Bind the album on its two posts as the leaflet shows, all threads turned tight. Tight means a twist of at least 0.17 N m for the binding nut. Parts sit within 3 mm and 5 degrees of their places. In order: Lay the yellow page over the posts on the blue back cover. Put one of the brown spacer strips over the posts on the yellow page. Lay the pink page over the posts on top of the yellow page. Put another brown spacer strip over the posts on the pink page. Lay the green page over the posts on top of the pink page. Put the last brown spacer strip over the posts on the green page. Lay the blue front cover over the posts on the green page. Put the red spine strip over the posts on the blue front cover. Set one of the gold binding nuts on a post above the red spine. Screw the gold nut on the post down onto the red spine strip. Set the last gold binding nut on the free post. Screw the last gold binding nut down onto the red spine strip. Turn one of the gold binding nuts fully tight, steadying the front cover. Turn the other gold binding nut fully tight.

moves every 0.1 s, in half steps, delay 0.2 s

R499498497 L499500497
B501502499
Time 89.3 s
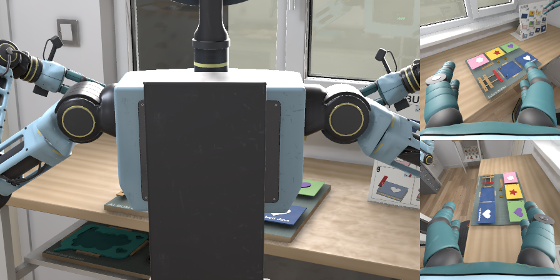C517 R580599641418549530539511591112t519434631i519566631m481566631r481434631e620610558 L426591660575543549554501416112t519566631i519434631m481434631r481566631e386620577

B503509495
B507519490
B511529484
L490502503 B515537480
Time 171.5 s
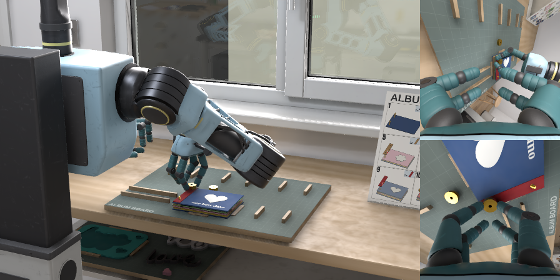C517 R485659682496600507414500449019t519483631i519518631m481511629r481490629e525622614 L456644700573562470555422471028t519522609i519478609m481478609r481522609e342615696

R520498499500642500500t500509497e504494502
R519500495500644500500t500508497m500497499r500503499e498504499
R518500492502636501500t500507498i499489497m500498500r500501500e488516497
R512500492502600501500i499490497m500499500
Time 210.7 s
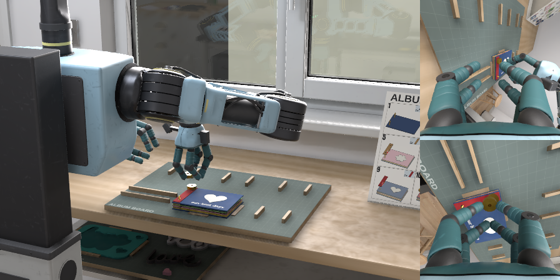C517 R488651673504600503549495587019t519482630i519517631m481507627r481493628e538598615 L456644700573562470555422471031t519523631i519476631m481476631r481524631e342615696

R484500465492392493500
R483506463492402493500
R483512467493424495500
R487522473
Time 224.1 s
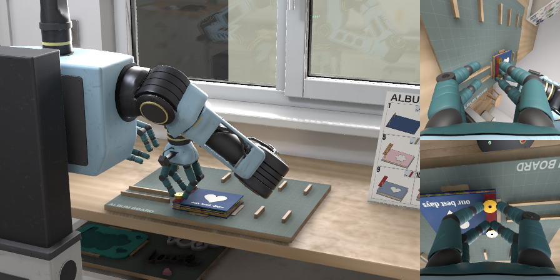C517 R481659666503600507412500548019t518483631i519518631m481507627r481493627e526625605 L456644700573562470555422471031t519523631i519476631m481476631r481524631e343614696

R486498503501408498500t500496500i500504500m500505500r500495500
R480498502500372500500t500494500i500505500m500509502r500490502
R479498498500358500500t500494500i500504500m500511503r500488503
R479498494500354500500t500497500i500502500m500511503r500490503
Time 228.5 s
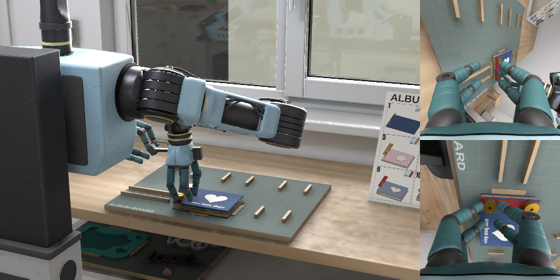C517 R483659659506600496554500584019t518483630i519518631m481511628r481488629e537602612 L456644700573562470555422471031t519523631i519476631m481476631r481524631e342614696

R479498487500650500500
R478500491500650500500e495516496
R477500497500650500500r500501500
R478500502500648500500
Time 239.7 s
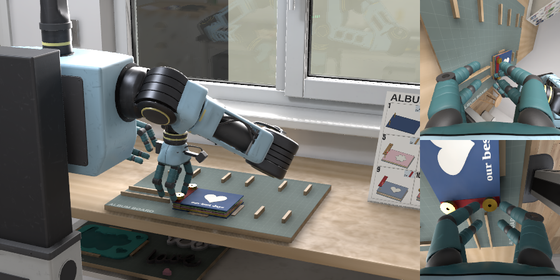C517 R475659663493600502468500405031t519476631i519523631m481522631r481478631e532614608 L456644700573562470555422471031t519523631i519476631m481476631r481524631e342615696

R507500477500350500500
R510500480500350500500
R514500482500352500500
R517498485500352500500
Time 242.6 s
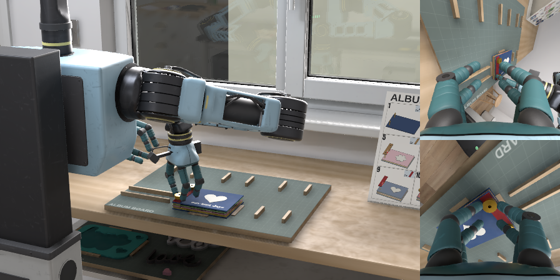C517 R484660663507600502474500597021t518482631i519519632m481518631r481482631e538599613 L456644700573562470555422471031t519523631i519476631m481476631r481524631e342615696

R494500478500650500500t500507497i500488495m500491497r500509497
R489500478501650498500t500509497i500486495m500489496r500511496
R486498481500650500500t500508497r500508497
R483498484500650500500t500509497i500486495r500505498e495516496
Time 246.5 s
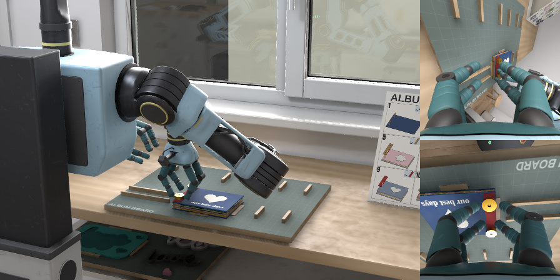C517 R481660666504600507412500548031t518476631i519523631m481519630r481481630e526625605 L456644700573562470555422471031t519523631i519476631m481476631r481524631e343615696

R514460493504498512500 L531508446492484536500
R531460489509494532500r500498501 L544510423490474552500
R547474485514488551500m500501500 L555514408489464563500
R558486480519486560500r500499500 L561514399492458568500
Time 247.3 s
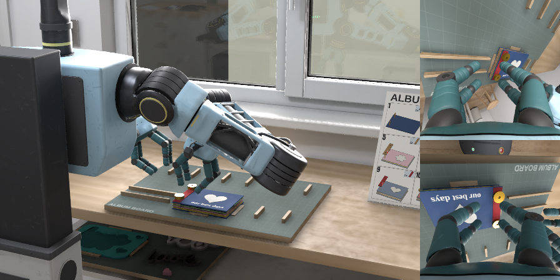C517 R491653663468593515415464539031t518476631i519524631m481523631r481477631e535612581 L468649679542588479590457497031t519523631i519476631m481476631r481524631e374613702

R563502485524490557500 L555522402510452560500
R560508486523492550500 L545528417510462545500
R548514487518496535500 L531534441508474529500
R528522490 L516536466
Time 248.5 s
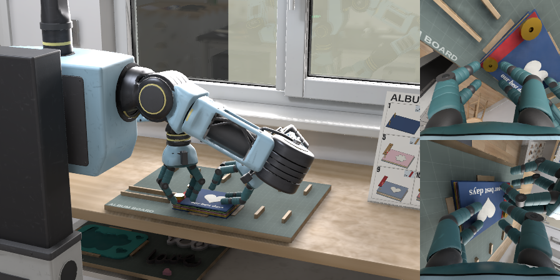C517 R506658659428564526440423522028t518480630i519524631m481523631r481480630e533608570 L481660657502600493595500531031t519523631i519476631m481476631r481524631e408612688

Rt501494501r500494502
Rt500493501r500493502
Rr500492502
R496502498500500500500t500492502
Rt500492502r500491502 Lt500495500i500506500m500506500r500494500
R496504498t500492502r500490502 Lm500510500r500489500
Rt500492502 Lt500495500i500506500m500507500r500495500
Rt500491502r500490502 Lt500495500i500506500m500505500r500495500
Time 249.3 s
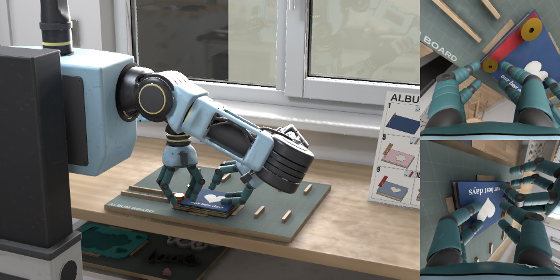C517 R506657659428564526440423522029t519478631i519524631m481523631r481479631e533608570 L480660657502600493595500531025t519520631i519480631m481480631r481520631e408612688

L498498499498508499500t500499500i500502500m500501500
Rr500489502 L492498499498542499500t500490496i500516494m500514494r500484494
Rt500490502 L487500499500582500500t500480491i500529485m500527486r500472485
Rr500488502 L483500499500612500500t500474486i500538476m500534478r500466477
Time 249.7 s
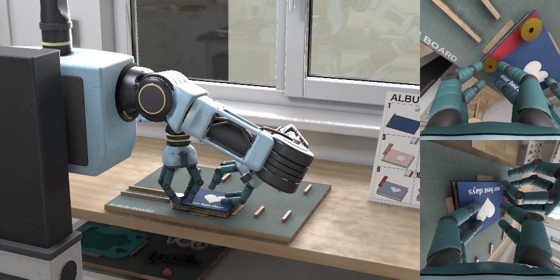C517 R506657659428564526440423522029t519478631i519524631m481523631r481479631e533608570 L480660657502600492597500526020t519518631i519482632m481486630r481514631e408612688

L480498502500628500500t500475487i500536477m500525483r500475483
R496506498r500488502 L480498507500632500500t500475488i500537477m500525483r500475483
Rt500489501r500487502 L481498509500634500500i500538476e504476510
L484498513500634500500m500526483e505478509
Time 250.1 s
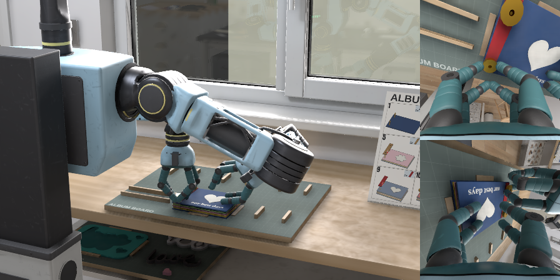C517 R506657659428564526440423522030t519478631i519524631m481523631r481478631e533608570 L477660658497600493592500461017t519516630i519483631m481495627r481505627e408607691

L486498514500628500500
L491498511500592500500
Rr500487502 L495498507500552500500
hold
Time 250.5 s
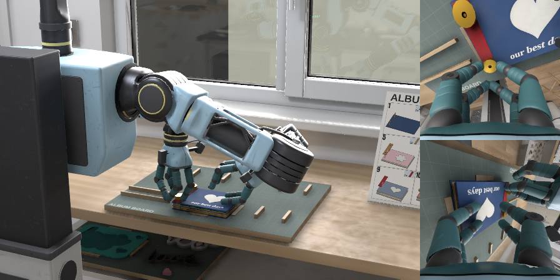C517 R506657659428564526440423522031t519477631i519524631m481523631r481478631e533608570 L475660660493600496551500414017t519516630i519483631m481495627r481505627e409604692

Rt500489502r500486501 Lt499476488i500537477m500524483
hold
hold
Lt500487495i500520491m500513493r500487493
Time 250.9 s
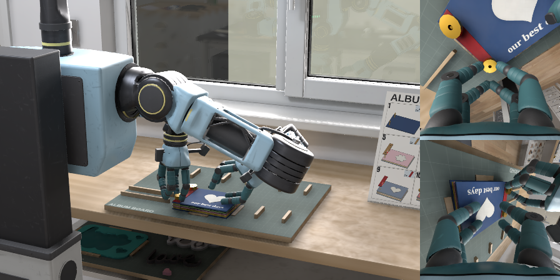C517 R506657659428564526440423522031t519477631i519524631m481523631r481477631e533608570 L475660660493600497538500408017t519516630i519483631m481495627r481505627e409603692

Rr500486502 L499498497500494500500t501500500i500499500m500501500r500501500
L502498494500458500500t500502500i500498500m500498500r500502500
L506498490500418500500t500504500i500496500m500496500r500504500
L510500487500386500500t500507500i500495500m500489501r500510501
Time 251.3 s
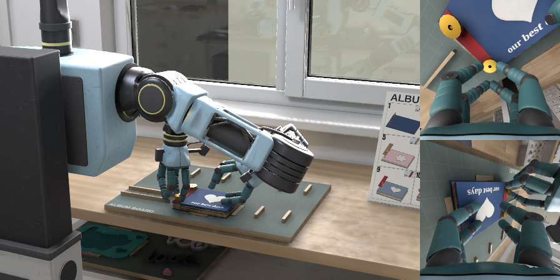C517 R506657659428564526440423522031t519477631i519524631m481523631r481477631e533608570 L475660660493600497540500408020t519517630i519482631m481494628r481507628e409604692

L512500486500372500500t500507500m500487502r500512502
Rt499489502r500486502 L515500489500368500500t500503501m500488503r500512503e496528488
L518500492500368500500m500491502r500509502e495530485
L519500497500366500500e495530485
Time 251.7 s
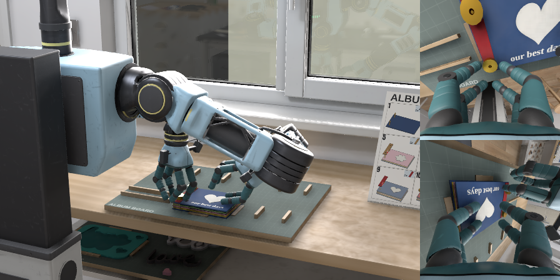C517 R506657659428564526440423522031t519476631i519524631m481523631r481477631e534608570 L477660658496600493585500447031t519524631i519477631m481484629r481516629e409607691

L518500499500374500500e497526486
L513500501500408500500r500502501
L506500500500448500500
hold
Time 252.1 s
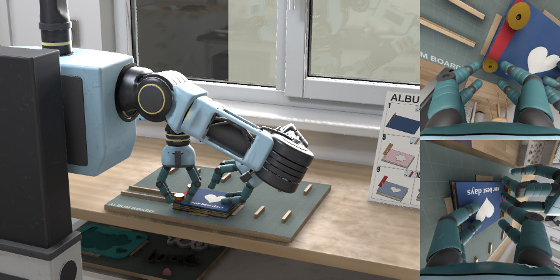C517 R506657659428564526440423522031t518476631i519524631m481523631r481477631e534608570 L480660657501600492597501523032t519524631i519476631m481478630r481523631e408611688

Rt500490501 Lm500499501
hold
hold
Rr500486503 L500498500t499494500i500506500m500507500r500495500
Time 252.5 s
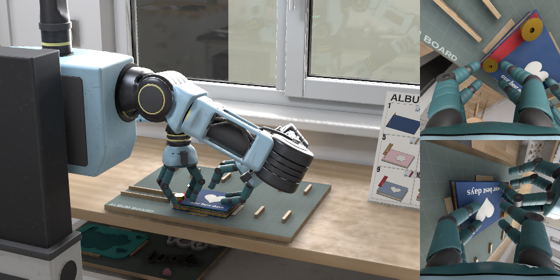C517 R506657659428564526440423522031t518476631i519524631m481523631r481477631e534608570 L480660657502600492595500531032t519524631i519476631m481476631r481524631e408612688

L500498500501502498500m500506500
Rr500485503 Lt500494500i500506500m500506500r500495500
L497500501501508498500i500506500m500506500r500494500
Rr500485502 L493500501502542501500t500500499i500501500r500495500
Rt500490502 L487500499502580501500t500497499i500503499m500502499r500498499
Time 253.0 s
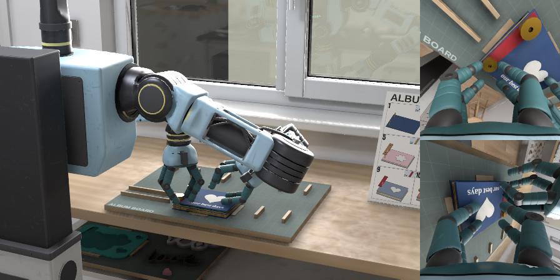C517 R506657659428564527440423522031t518476631i519524631m481523631r481477631e533608570 L481660657503600492596500529022t519519632i519481632m481484631r481517631e408612688

L482500501500612500500t500487496i500517493m500514494r500486494
L480500502500628500500t500478491i500532484m500527485r500473486
L480500507500632500500t500474487i500539476m500533478r500467479e502478512
L481500509500634500500m500524483r500476484
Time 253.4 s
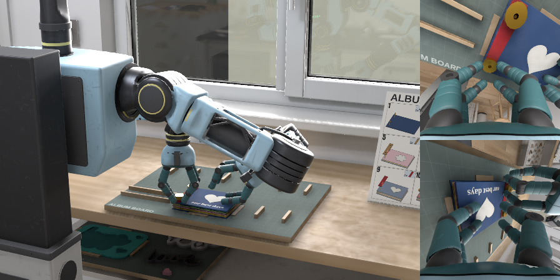C517 R506657659428564526440423522031t518476631i519524631m481523631r481477631e534608570 L478660658498600493595500470017t519516631i519483631m481495627r481506627e408608690

Rr500484502 L482498512499634502500t499476488i500537478m500523485r500477485
L486498514499628502500t499477489i500536479m500522486r500478486
L489498511500594500500i500535480m500521487r500479487
L493500506500554500500t499478489
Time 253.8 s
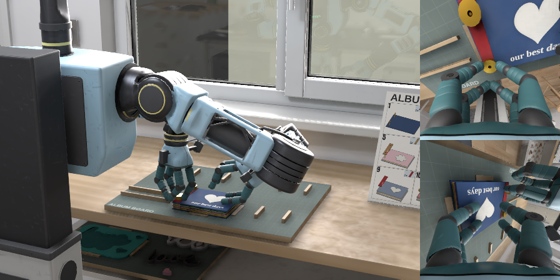C517 R506657659428564526440423522031t518476631i519524631m481523631r481477631e534608570 L476660659494600496558500419017t520516630i519483631m481496627r481506627e409604692

Rt501490501 L497500503
Rr500484501
hold
Lt499478490i501534481m500520487r500480488
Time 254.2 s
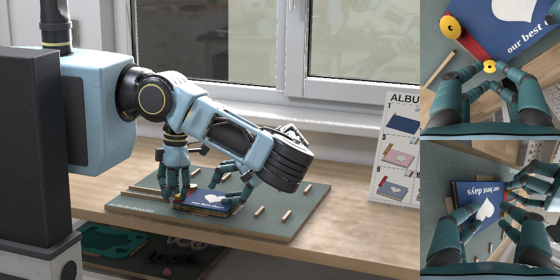C517 R506657659428564526440423522031t519476631i519524631m481523631r481477631e534608570 L475660660493600497538500407017t520516630i519483631m481495627r481506627e409603692

Rt500491501 Lt499489496i500519493m500511495r500489495
Lt501500500i500501500m500500501r500499500
L499498497500480500500t500502500i500498500m500498500r500502500
Rr500484502 L503500493500444500500t500504500i500496500m500496500r500504500
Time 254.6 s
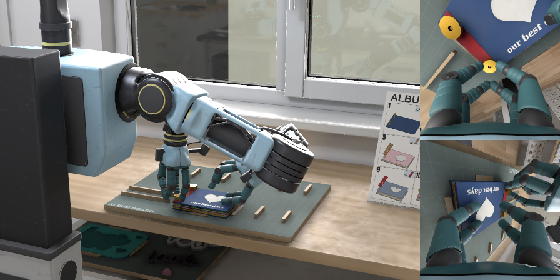C517 R506657659428564526440423522031t519476631i519524631m481523631r481477631e534608570 L475660660493600497538500407019t520517631i519482632m481494628r481507628e409603692

L506500490500412500500t499506500i500493500m500489501r500510501
L510500487500392500500t499507500i500494499m500487502r500512502e498526488
Rt500491502 L512500487500386500500t499503500i500497499m500488502r500512502e496528488
L513500490500382500500m500491502r500508502e496528488
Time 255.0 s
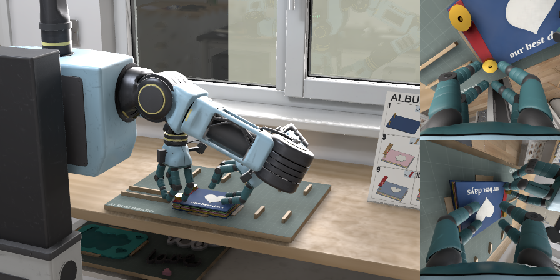C517 R506657659428564526440423522031t519476631i519524631m481523631r481477631e533608570 L476660659494600495570500428030t519523631i519477632m481486629r481514629e409605692

L511500494500402500500i500501500r500505502e497522490
L508500497500436500500r500503501
Lm500498501
hold
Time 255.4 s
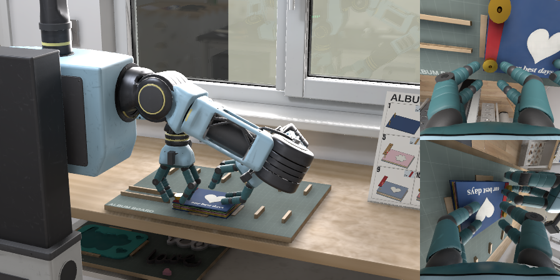C517 R506657659428564526439423522031t519476631i519524631m481523631r481477631e534608570 L478660657498600492598500479031t519524631i519476631m481478631r481522631e408609690

Rr500484502
Rt500492502
Lt500495500i500506500m500505500r500495500
L500500500t500490500i500510500r500490500
Li500505500m500505500r500494500
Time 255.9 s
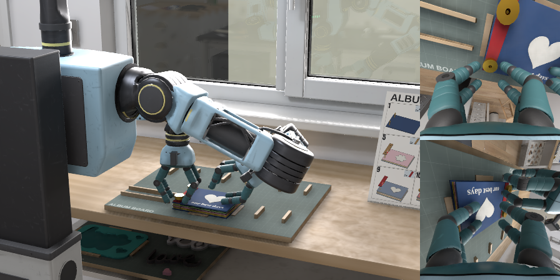C517 R506657659428564526439423522031t519476631i519524631m481523631r481477631e534608570 L478660657498600492598500481030t519523631i519477631m481477631r481522631e408609690

L500500500501502498500t500495500i500505500m500505500r500496500
Rr500483502 L500500500501508498500t500502500i500500499m500505500r500497500
L495500502501534498500t500495498i500508497m500506498r500494498
L490500504500566500500t500485494i500523490m500519491r500480491
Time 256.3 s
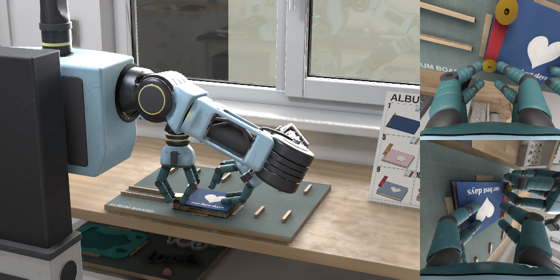C517 R506657659428564526439423522031t519476631i519524631m481523631r481477631e534608570 L478660657499600493598500480021t519517632i519481632m481483631r481516631e408609690

L486500507500590500500t500476488i500535481m500530482r500469482
L486500507500598500500t500474486i500539476m500530480r500470480
Rt501492501 L489498506500574500500t499475487i500538477m500524484r500477484
Lt499476488i500537478m500523485r500478485
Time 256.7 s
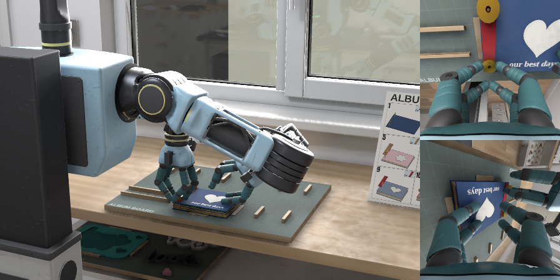C517 R506657659428564526440423522031t519476631i519524631m481523631r481477631e534608570 L477660659496600494578500437015t519515630i519484631m481494627r481504626e408606691

L493498497i500535479
Rt500491501 Li500534480m500522486r500479486
hold
hold
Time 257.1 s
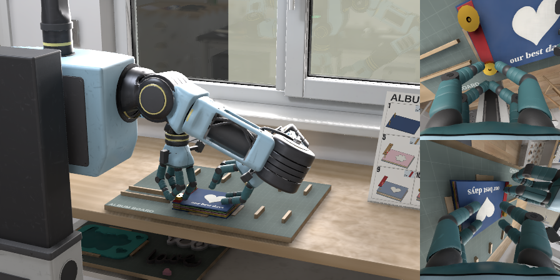C517 R506657659428564526440423522031t519477631i519524631m481523631r481477631e534608570 L477660659495600495570500428015t520515630i519484630m481494627r481504626e409605692

Lt499488495i500518492m500512494r500489494
Lt500501500i500501500m500501500r500499500
Lt500502500i500498500m500498500r500502500
Rr500482502 Lt500504500i500496500m500496500r500504500
Lt499506500i500493500m500491501r500511501
Lt499506500i500493500m500489502r500513503
Li500496500m500489503r500513503
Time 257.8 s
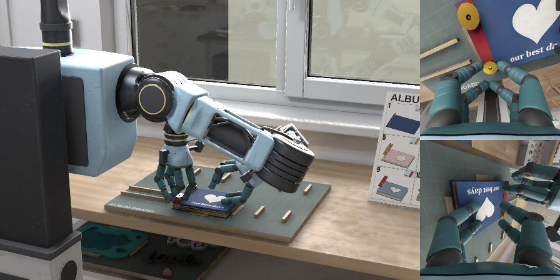C517 R506657659428564527439423522031t519476631i519524631m481523631r481476631e534608570 L476660659495600495570500428025t520520631i519480631m481490628r481509627e408605692

Rt499492501 Lt499501500i500499500m500492502r500509502
Lm500494502r500506502
hold
hold
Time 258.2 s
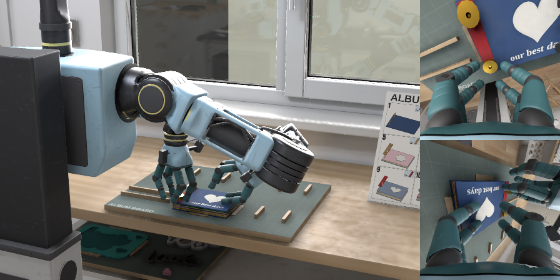C517 R506657659428564527439423522031t519476631i519524631m481523631r481476631e534608570 L476660659495600495570500428033t519524631i519476631m481480630r481520630e409605692

Lr500501500
L499490502500496500500r500501500
L502474505500490500500
L510466513500468500500
Rr500483503 L519472523502440501500
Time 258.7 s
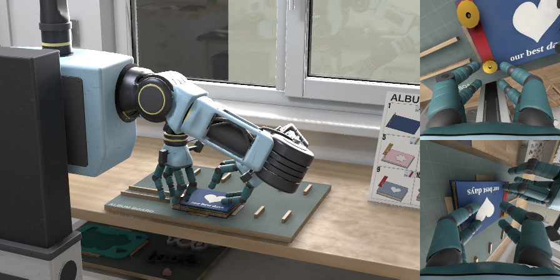C517 R506657659428564526439423522031t518476631i519524631m481523631r481476631e534608570 L476659659495600495570500429032t518524631i519476631m481477631r481523631e409604692

L526484532503414499500
Rt500493501 L530494538503400499500e503510493
L531498541501396498500e501514492
Rr500482502 L531500541498394499500
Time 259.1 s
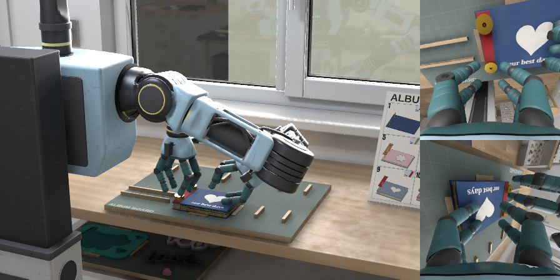C517 R506657659428564527439423522031t518476631i519524631m481523631r481477631e534608570 L479655663497600494590500456032t518524631i519476631m481477631r481523631e409604692

L533502541498402499500
L533508541498418499500
L527514535498442499500
L518522525
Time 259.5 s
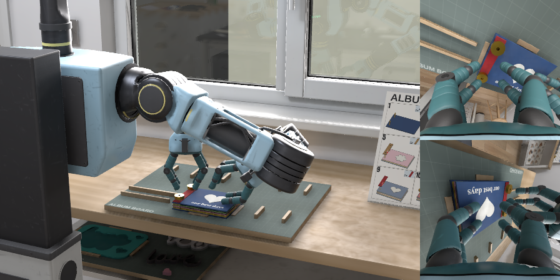C517 R506657659428564527439423522031t518476631i519524631m481523631r481477631e534608570 L486655670501600492598500517032t518524631i519476631m481477631r481523631e410605690

L509524515
L504520506
hold
L498506499
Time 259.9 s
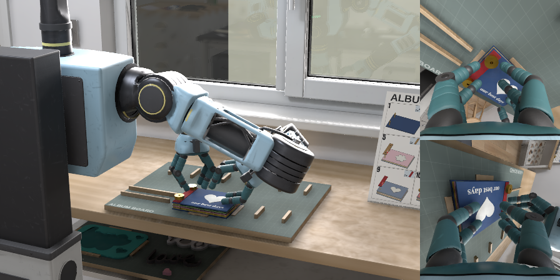C517 R506657659428564527439423522031t518476631i519524631m481523631r481477631e534608570 L488658673502600492595500531032t518524631i519476631m481477631r481523631e411606689

Rt501493501 L498504499
Rr500481501
hold
hold
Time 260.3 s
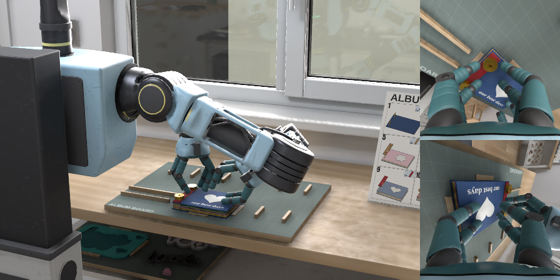C517 R506657659428564527439423522031t518476631i519524631m481523631r481477631e534608570 L488660674503600492595500531032t518524631i519476631m481477631r481523631e411606689

Rt500494501 L500500500t500495500i500506500m500505500r500494500
Lt500490500i500511500r500490500
Li500510500m500505500r500495500
L497500501502508501500t500496500i500505500m500505500r500495500
L492500499502542501500t500502500i500500499m500505500r500497500
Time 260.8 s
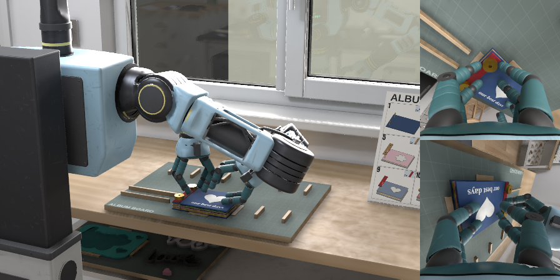C517 R506657659428564526439423522031t519476631i519524631m481523631r481477631e534608570 L488660674503600492595500531021t518518631i519481631m481481631r481518631e411606689

L487502499500580500500t500498500i500504499m500501500r500498500
L482500501500612500500t500488496i500518493m500514494r500485494
L481500505500626500500t500478490i500531484m500526485r500473485
L480500507500632500500t500473486i500540476m500533479r500467478
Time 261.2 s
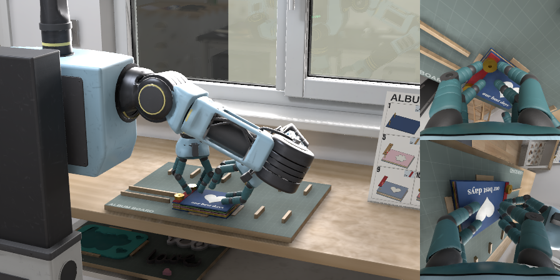C517 R506657659428564526439423522031t519476631i519524631m481523631r481477631e534608570 L487660674500600492600500497020t518518631i519482631m481486630r481513630e411605689

Rt501494502 L481498509500634500500t500475487i500537478m500523485r500477484e500486506
L482498512500634500500t500476488m500522486r500478485
L485498515500628500500r500478486
L490498513500592500500
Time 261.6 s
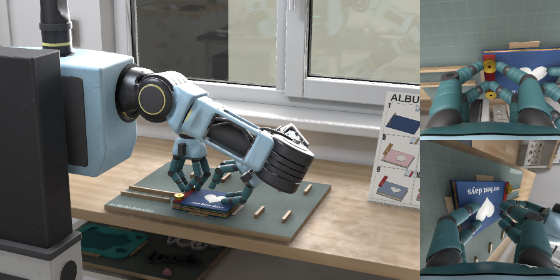C517 R506657659428564526439423522031t519476631i519524631m481523631r481477631e534608570 L484660675495600495572500430017t519516630i519483631m481494627r481504627e411602691

Rt500494501 L494498508500552500500
hold
L497498501500506500500t500477489i500536480m500521488r500479487
hold
